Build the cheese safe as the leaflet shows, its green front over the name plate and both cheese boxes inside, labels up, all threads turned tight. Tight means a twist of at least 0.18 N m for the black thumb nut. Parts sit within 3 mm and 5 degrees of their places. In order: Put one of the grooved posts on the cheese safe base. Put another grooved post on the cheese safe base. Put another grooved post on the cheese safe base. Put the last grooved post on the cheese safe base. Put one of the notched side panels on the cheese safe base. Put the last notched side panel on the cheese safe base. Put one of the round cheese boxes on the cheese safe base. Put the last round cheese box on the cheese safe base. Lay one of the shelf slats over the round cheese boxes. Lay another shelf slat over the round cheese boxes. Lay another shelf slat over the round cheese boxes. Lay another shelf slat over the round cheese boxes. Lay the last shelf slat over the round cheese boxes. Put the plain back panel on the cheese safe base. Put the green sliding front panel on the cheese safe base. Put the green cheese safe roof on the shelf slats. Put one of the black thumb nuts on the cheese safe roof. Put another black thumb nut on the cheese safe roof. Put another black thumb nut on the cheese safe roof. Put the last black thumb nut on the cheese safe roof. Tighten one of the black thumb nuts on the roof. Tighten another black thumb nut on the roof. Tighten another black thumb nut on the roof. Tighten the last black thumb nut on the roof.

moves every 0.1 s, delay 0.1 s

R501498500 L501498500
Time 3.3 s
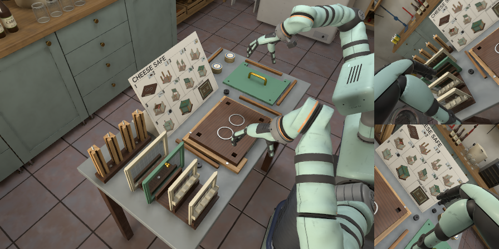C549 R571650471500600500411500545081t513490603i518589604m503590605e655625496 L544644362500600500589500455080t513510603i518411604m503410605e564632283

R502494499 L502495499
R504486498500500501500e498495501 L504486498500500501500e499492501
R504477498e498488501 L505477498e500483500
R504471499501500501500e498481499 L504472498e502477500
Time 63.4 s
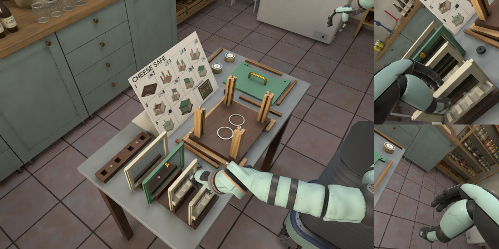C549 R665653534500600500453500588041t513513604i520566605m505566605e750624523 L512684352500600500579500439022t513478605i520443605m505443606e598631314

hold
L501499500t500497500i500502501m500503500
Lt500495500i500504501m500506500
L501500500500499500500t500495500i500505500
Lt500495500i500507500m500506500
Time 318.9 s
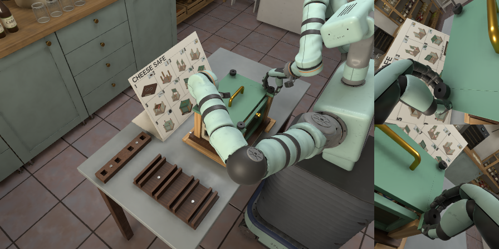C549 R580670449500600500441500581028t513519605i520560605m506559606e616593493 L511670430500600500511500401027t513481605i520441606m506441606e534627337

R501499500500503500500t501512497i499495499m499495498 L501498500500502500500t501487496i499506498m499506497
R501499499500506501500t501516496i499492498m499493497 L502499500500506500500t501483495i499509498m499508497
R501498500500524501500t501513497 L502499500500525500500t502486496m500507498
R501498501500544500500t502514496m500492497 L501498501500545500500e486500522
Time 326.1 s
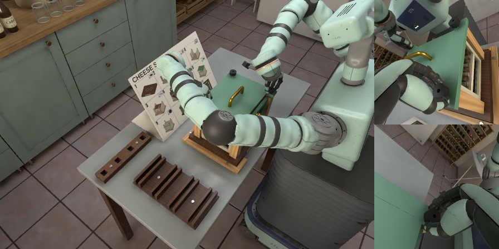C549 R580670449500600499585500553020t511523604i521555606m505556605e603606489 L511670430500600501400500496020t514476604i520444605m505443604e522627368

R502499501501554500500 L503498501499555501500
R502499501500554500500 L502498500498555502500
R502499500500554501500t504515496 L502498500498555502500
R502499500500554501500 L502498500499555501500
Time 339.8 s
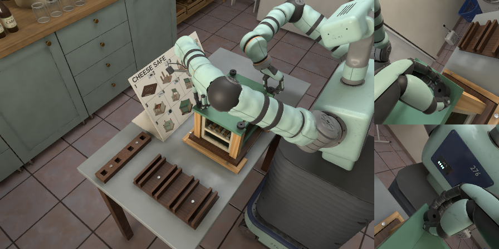C549 R580670450501600501584500446020t513523604i520555605m505556605e605622511 L512670430501600501451499587020t513477604i520443605m505445604e526615384

R502499500499511500500
R501499499 Lt499491498i499506499m501503499
Lt498493498i499505499m501502499
Lt499492498
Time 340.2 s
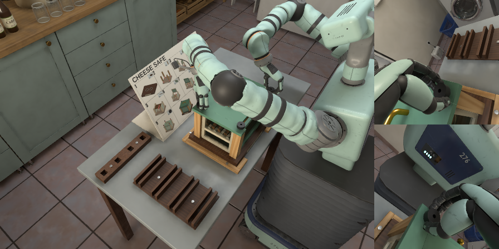C549 R580670450501600500573499432020t513523604i520555605m505556605e609624517 L512670430500600501468499595021t513477604i520443605m505444605e528612386

R501499500500500501500t501511498i499495499m500495499 L501498500499501500500t500493498i500504499m500503499
R501499500500501501500t500504500i500498500m500498500 L501497500499502500500t500498500i500502500m500501500
R501499501500502501500t500499500i500501500m500501500 L501497501500503500500t500501500i500499500m499500500
R501499501500502501500t500499500i500501500 L501497500500503500500t500501500i500499500m500499500
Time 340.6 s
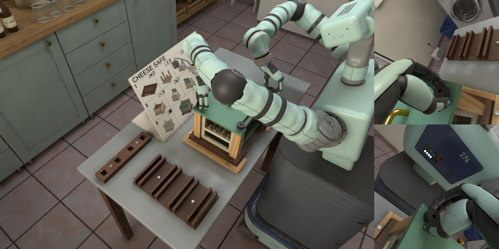C549 R580670450500600500572500431021t512523604i520556605m505557605e609624517 L512670430500600500469500595022t513478604i520442605m505443605e528611386

R501499500500499500500t501498499i500502499m500501499 L501497500500500500500t500502500i500498500m500498500
R501499500500482500500t501498500i500502500m500502500 L501498500500483501500t500503500i500498500m500498500
R501499500500464500500t500496500i500504500m500504500 L500499500500464501500t500504500i500497500m500497500
R500499498500456500500i500503500 L500499499500456500500
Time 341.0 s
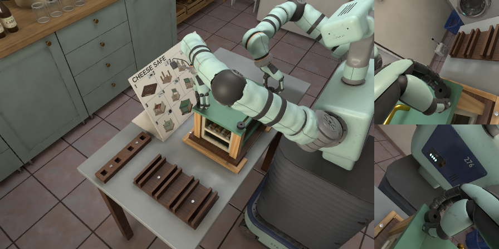C549 R580670450499600500584500445026t513521604i520558605m505559605e608623516 L512670431499600500454500589027t513480604i520439605m505441605e527612386

R500499497500454500500t500497500i500503500m500502500 L501499498500456500500t500503500i500499500m500498500
R502498498501454501500t500498500 L502499498500456500500m500498500
R503498499501454501500 L502499499501455500500
R503498500501454500500t500499500 L502499499501455500500
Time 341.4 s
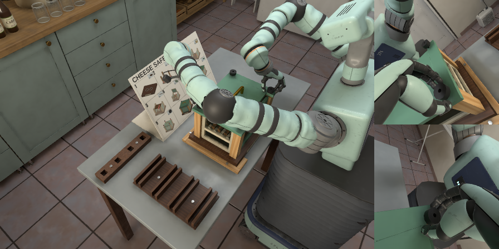C549 R580670450499600499599501511032t512517604i520562605m505562605e602616501 L511670430499600499408500540032t512483604i520438605m505438605e522621379

R502498500501457500500 L502498499500458500500e497518472
R502498500501473500500 L502498500501474500500
Rm501501500 L502498501501491500500
R501499502500499501500
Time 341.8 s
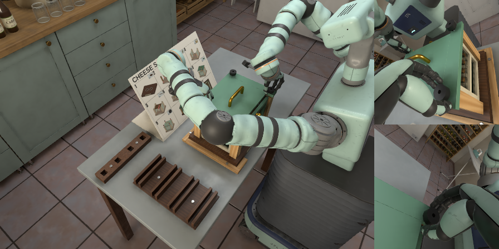C549 R580670449500600500582500557033t512517604i520562605m505562605e603607490 L511670430499600499400499492033t512483604i520438605m505438605e521629368

hold
hold
hold
R503498498 L502499498
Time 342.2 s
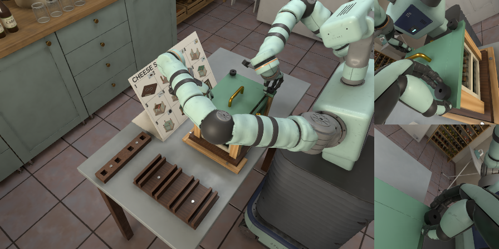C549 R580670450500600500582500558033t512517604i520562605m506563605e603607490 L511670430500600499400500492033t512483604i520438605m505438605e521629367

L502499498
hold
hold
R502499501499502500500t500502500i500498500m500498500 L501499501500501500500t500498500i500503500m500503500
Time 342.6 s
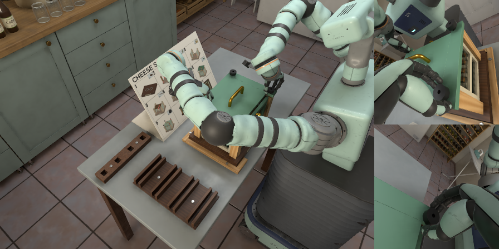C549 R580670449500600500582500558033t512517604i520562605m506563605e603607489 L511670429500600500400500492033t512483604i520438605m505438605e521629367

R502499501499503500500t500508500i500492500m500492500 L502499502500502499500t500492500i500509500m500508500
R501500500500503500500t500501500i500499500m500498500 L502499502500503499500t500490500i500505500m500510500
R501500500500503500500t501506499i499498499m499498499 L502499501500503500500t500496500i500506500m501505500
R502499500500502500500t500502500i499500500m500497500 L502499500500502501500t500501500i500502500m501500500
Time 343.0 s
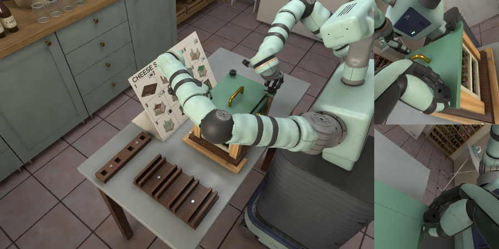C549 R580670449500600500584500554026t512521604i520558605m506559605e602608490 L511670430501600500400501495022t513478605i520443606m505444606e521629368

R502498500500504500500t500503500i500501500 L502499500500505500500t501495498i499505498m500503498
R501499500500513500500t500498501m500496501 L501499500500517500500t501488497i499507498m499505498
R501499501500522500500t500501500i500500501m499500500 L501499501500530500500t501484495i499508497m499507497
R501499502500525500500t501506499i500497500m500498499 L502498502500535500500t501486496i499509498
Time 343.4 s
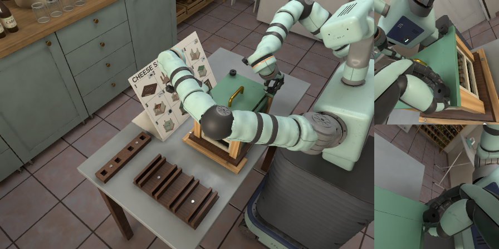C549 R580670449500600500591500541024t512521605i520559605m506556606e602609492 L511670430500600500401500514020t513477604i520444605m505445605e521628371

R501499501500526500500t501508498i499496499m500497498 L502498501500536500500
R502499500500527500500t502509498i499496499m500496498 L502498500500537501500i499510498
R502499500500525500500t502509498m500495498 L502498500500534501500t499487497
R502499500499515500500i500497499 L502498500500521500500i499511497
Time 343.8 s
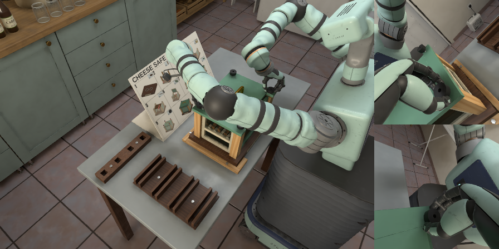C549 R580670450500600500600500502022t512523604i519556605m506557605e601616500 L511670430500600500423500564019t514476604i520443606m504445605e523620381

Rt502510497i500496499m500494498
Rt502511497m499493498
Rt502512497
R502498500500500500500t503517495i499494498m499490497 L501498500500501501500t498484494i498512496m501507497
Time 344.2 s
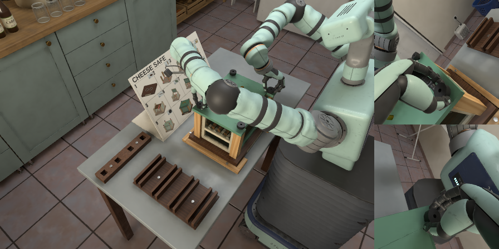C549 R580670450500600499600500494021t512523604i520556605m506557605e602618503 L511670430501600500431501572019t514476604i521444606m504445605e524617383

R501498499501501500500t504526491i498489497m499486495 L501498500500502501500t499475490i497516494m500511495
R501498499501506500500t504527489i498489497m499486494 L501498499500506502500t499474489i497517494m500512495
R501499499500524500500t504528489i498488497m499485494e505509516 L501498499500524501500e502498504
R502499500500539500500i498487496m500484493 L501498500500539500500e510483512
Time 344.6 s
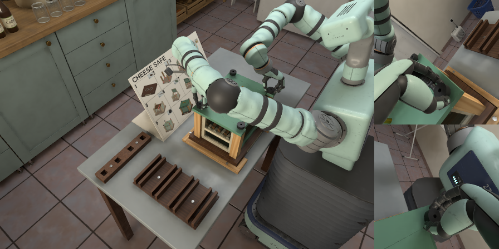C549 R580670450500600500599500485019t512524604i520555605m505556605e602618503 L511670430499600500438500579018t514476604i519443606m505446605e525617384

R502499500500528500500 L501498500500528500500
R501499499500511500500 L501498500500511501500
R500499498
L500498499
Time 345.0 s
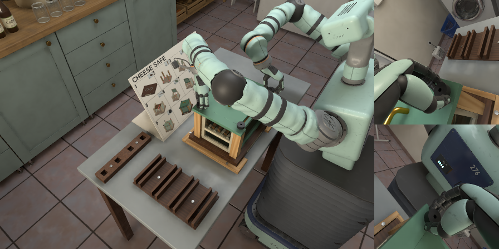C549 R580670450500600501589500454019t510524604i520554605m507556605e605622511 L512670430499600500467500594018t515475604i519443606m505446604e527612386

Rt507528488i498489496
R500499499499500500500 L499497499500501500500t497476490i499518494
R500499499499505500500 L499497499501505500500
R500500499500523501500 L499497499501524500500
R500500499500539501500 L500497499500539500500
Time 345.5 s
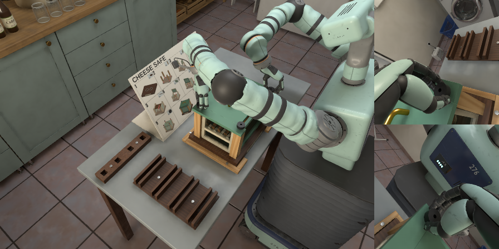C549 R580670450500600500587499451019t511524604i520554605m507556605e605623512 L512670430500600500470500595018t515475604i520443606m505446605e528611386

R501500500500529500500 L500497500500529500500
R500500499 Lt496475490
hold
Rt509528488
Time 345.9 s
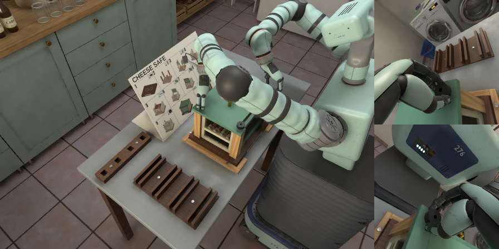C549 R580670450500600500563500422018t509524604i520554605m507556605e610625520 L512670430500600500507500600018t515475604i520443606m505447605e530608385

Lt495476490m500509496
R499500499500501500500t507522492i499492497m498487495 Lt497482493i499513496m500507497
R499499499500502500500t502508498i500497499m499496498 L498497500501503501500t498494498i500505499m500502499
R498499500500503500500t500499500i500501500m500501500 L498497500501505501500t500501500i500499500m500499500
R499499499500504500500t500499500 L498497500500504501500t500501500i500499500
